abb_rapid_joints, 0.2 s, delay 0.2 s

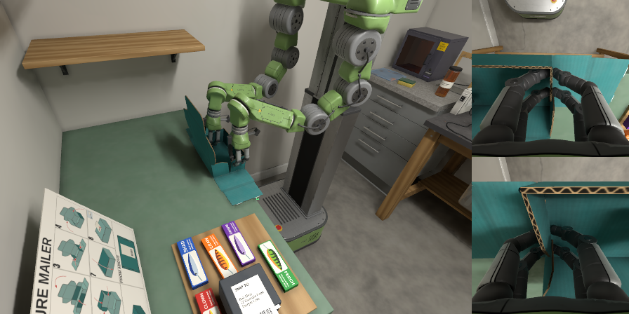R joints -15 -13 44 75 136 121 62, 490 -96 841, 16 0 -99, -3 100 -1, 0, tips 18 -8 146, 18 6 145, -18 6 145, -18 -8 146. L joints -13 -16 52 76 59 -146 -18, 446 110 877, 0 0 -100, 1 100 0, 0, tips 18 8 146, 18 -6 146, -18 -5 145, -18 8 145. Torso joints 739. Base. Camera 830 804 1550, -37 -68 -64, -90 44 4
T_ROB_R: MoveAbsJ [-15.4,-12.7,43.9,75.2,136.2,120.6,62.0], vmax, fine, tool0;
T_ROB_R: g_MoveTo 0.0;
T_ROB_R: Set_thumb [17.9,-7.7,146.3];
T_ROB_R: Set_index [18.4,5.7,144.6];
T_ROB_R: Set_middle [-18.4,5.7,145.3];
T_ROB_R: Set_ring [-18.4,-8.2,146.3];
T_ROB_L: MoveAbsJ [-13.3,-16.0,51.5,76.3,59.0,-146.3,-18.2], vmax, fine, tool0;
T_ROB_L: g_MoveTo 0.0;
T_ROB_L: Set_thumb [18.3,7.6,146.0];
T_ROB_L: Set_index [18.4,-5.9,146.0];
T_ROB_L: Set_middle [-18.4,-5.3,145.1];
T_ROB_L: Set_ring [-18.4,8.4,145.4];
Set_torso [739.3];
Set_base [0.0,0.0,0.0];

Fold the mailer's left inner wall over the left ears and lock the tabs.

T_ROB_R: MoveAbsJ [-15.3,-11.9,41.8,74.4,138.2,118.0,63.3], vmax, fine, tool0;
T_ROB_R: g_MoveTo 0.4;
T_ROB_R: Set_thumb [18.1,5.6,140.2];
T_ROB_R: Set_index [18.4,-10.1,137.1];
T_ROB_R: Set_middle [-18.4,-10.4,137.2];
T_ROB_R: Set_ring [-18.4,11.0,137.1];
T_ROB_L: MoveAbsJ [-13.2,-15.5,51.4,75.8,59.1,-146.2,-18.1], vmax, fine, tool0;
T_ROB_L: Set_thumb [18.2,-0.5,142.0];
T_ROB_L: Set_index [18.4,5.1,141.0];
T_ROB_L: Set_middle [-18.4,4.6,140.2];
T_ROB_L: Set_ring [-18.4,-1.6,140.4];
Set_torso [738.1];
Set_base [0.0,0.1,0.0];
